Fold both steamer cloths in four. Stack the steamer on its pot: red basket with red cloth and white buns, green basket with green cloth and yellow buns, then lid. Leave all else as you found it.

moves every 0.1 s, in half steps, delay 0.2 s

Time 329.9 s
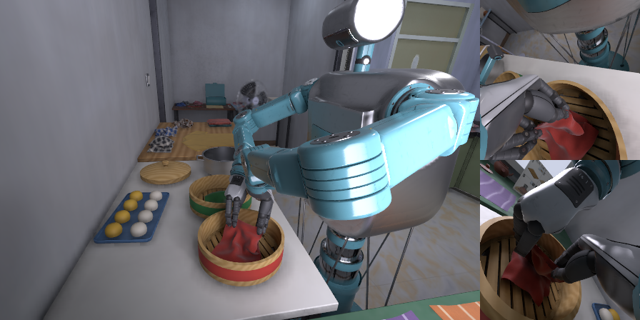C522 R499607392490594469471467410000t514540625i522549625m507549626e509556500 L519607385489595469469468410000t513461625i522451625m504451625e533531314

R501504503
hold
hold
hold
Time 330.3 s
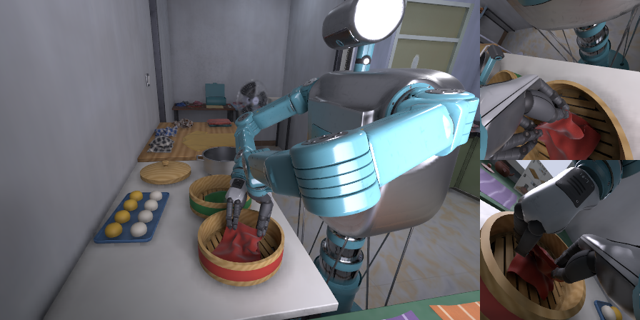C522 R500610393489594468471466411000t514540625i522549625m507549626e511558502 L520609386489594468470466411000t513461625i522451625m504451625e532532317

L501496503
L500492509503500499500
R497498501 L500488515505500498500
L499488517511500496500
R499500502501502498500 L500490515512500497500
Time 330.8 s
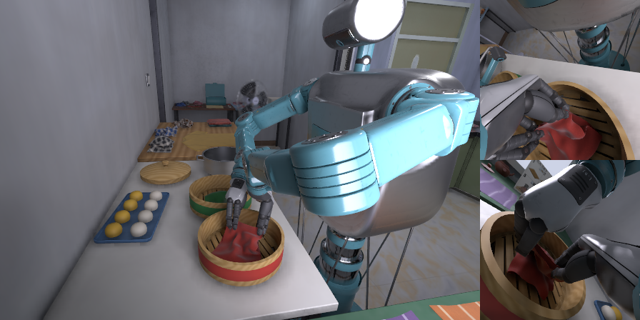C522 R500610393489594468471466411000t514540625i522549625m507549626e511558502 L520608388489595469469467411000t513461625i522451625m504451625e532531317

R499500502503502499500 L499492513512500497500
hold
hold
hold
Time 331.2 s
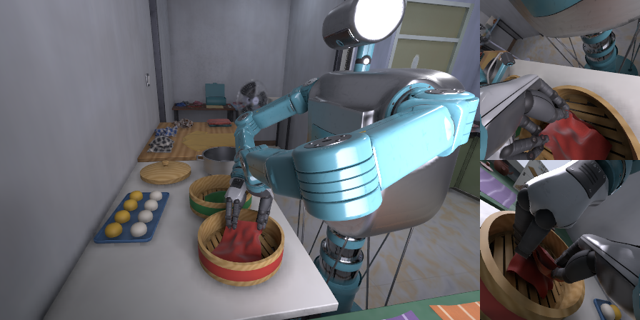C522 R499609394489594469470467410000t514540625i522549625m507549626e510558502 L520606391491597477469475408000t513461625i522451625m504451625e533532316

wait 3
Rt504529487 Li497519491
Rt503520491i498489494m498496496 Lt504479491i498511495m501503497
Rt502503497i499504499m498506499 Lt502497497i499494500m500492499
Rt501490499i500514500m499512500 Lt502509499i500486501m500490499
Rt501488500i499516500m498512500 Lt502511500i500483501m500485501
Rt501486501i499515500m499512500 Lt502513501i500484500
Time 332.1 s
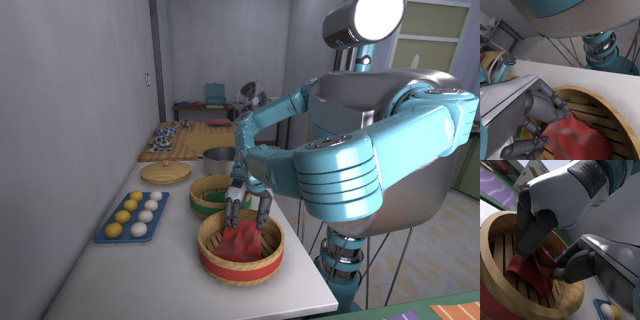C522 R499609394489595469470467410000t514540624i522551625m506551625e510558502 L520606391492597477469476408000t513462625i521451625m504449625e533532316

Rt500494500i499506500m499506500 Lt500506500i500493499
Rt500499500i500501500 Lt500501500i500499499m500498500
R500498500
R500488500 L502492501
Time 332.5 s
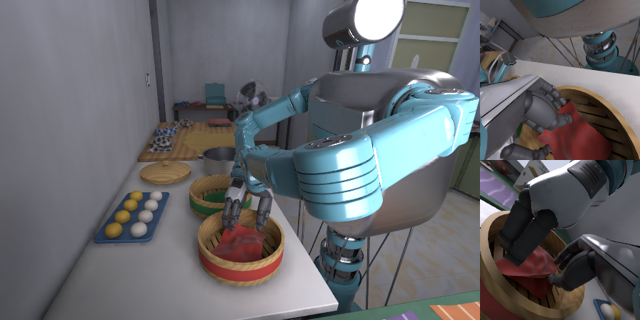C522 R499609394489594469470467410023t515527624i521567625m504565625e510558502 L520606391492597477469476408024t515473624i521433625m504435626e533532316

R499476502 L502482501
R498468504 L503472499
R497464503 L503470499
R494458499e480464500 L506466496501500498500
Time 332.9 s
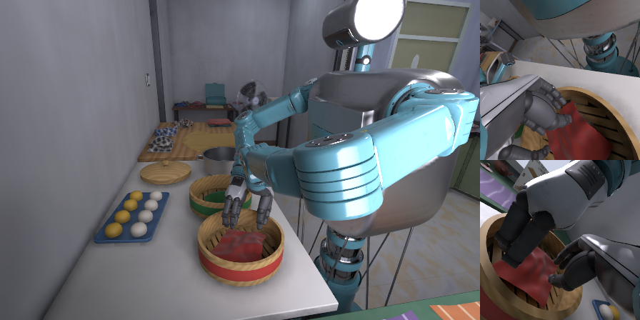C522 R499607394489594469470467410022t515528624i521566625m504565625e510556502 L520605391492597477468476408023t515472624i521434625m504434625e533532316

R488454497501500498500e477458497 L508462492
R483452495503500499500 L508460486503500499500
R477454492505498498500 L512460481505500498500
R474460491 L514462478505500498500
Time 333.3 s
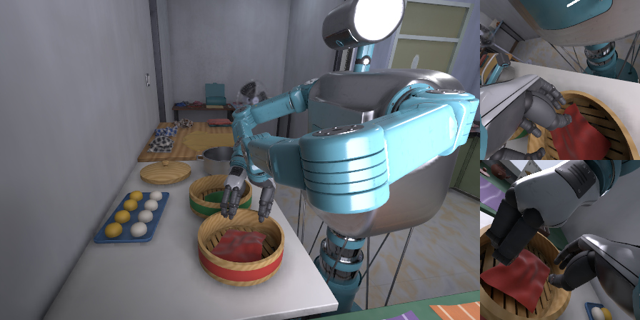C522 R498598394490595469470467410022t515528624i521566625m504565625e506550502 L521598390492597477468476408023t515472624i521434625m504434625e534528314

R470466489505500498500 L514468478505500498500e523480471
R472472488 L512474481505500498500
R476478490503500499500 L512478483505500498500
R485488494503500499500 L507486488
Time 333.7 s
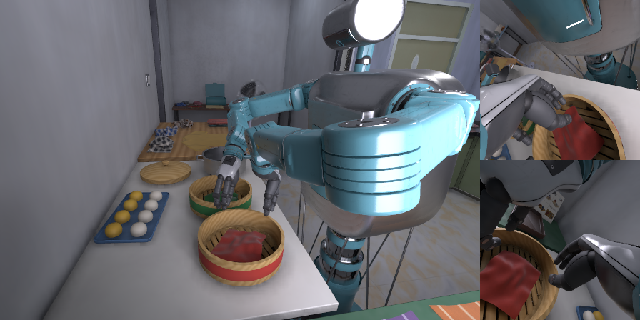C522 R493590392491596472470471409022t515528624i521566625m504565625e502541500 L524590386493598481468480407023t515472624i521434625m504434625e538524308

hold
hold
hold
R485500513502504501500t500493500i500506500m500507500 L493498491501500498500t500506500i500495500m500495500
